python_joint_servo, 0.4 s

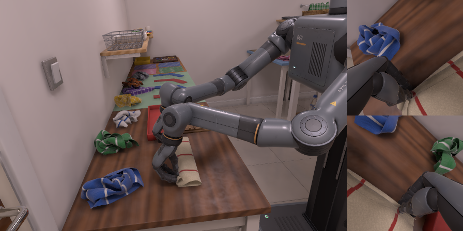R joints 48 12 -38 64 29 -83 39, 647 -52 827, -38 -2 -93, 93 2 -38, 0, tips 16 42 125, 24 54 126, 6 52 125, -13 47 121. L joints 43 30 -42 77 40 -82 40, 640 158 829, -38 0 -93, -93 -2 38, 0, tips 16 -39 124, 24 -52 125, 6 -48 125, -13 -47 121. Torso joints 663. Base. Camera 632 783 1325, -1 -91 -41, -100 5 -8
right.servo_j([0.833, 0.205, -0.666, 1.123, 0.505, -1.457, 0.685])
right.gripper.move(0.000)
right.move_thumb(0.016, 0.042, 0.125)
right.move_index(0.024, 0.054, 0.126)
right.move_middle(0.006, 0.052, 0.125)
right.move_ring(-0.013, 0.047, 0.121)
left.servo_j([0.756, 0.521, -0.727, 1.339, 0.700, -1.427, 0.705])
left.gripper.move(0.000)
left.move_thumb(0.016, -0.039, 0.124)
left.move_index(0.024, -0.052, 0.125)
left.move_middle(0.006, -0.048, 0.125)
left.move_ring(-0.013, -0.047, 0.121)
torso.move(0.663)
base.move(0.000, 0.000, 0.000)

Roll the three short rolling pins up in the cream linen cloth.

right.servo_j([0.816, 0.228, -0.645, 1.226, 0.496, -1.528, 0.701])
right.move_thumb(0.021, 0.072, 0.111)
right.move_index(0.022, 0.034, 0.118)
right.move_middle(0.006, 0.042, 0.120)
left.servo_j([0.750, 0.549, -0.698, 1.423, 0.710, -1.494, 0.722])
left.move_thumb(0.021, -0.067, 0.111)
left.move_index(0.022, -0.035, 0.118)
left.move_middle(0.006, -0.039, 0.120)
left.move_ring(-0.012, -0.047, 0.121)
